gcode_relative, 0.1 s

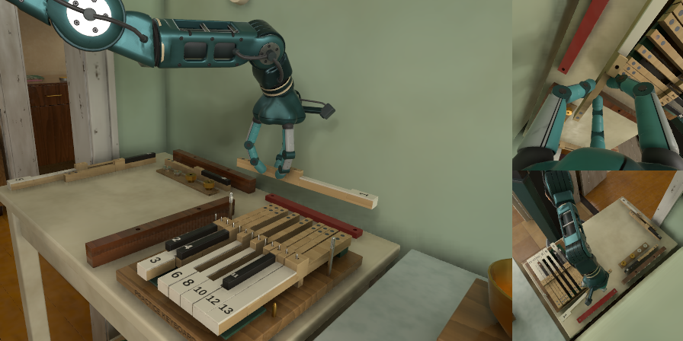R 412 -524 110, 0 0 -100, -84 55 0, 23, tips 0 -12 154, 21 12 153, -21 12 153. Base. Camera -321 -524 358, 94 5 -33, 7 -100 6

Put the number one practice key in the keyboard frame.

G91 G1 X-0.2 Y0.3 Z8.7 A0.0 B0.0 C0.0 S8.6
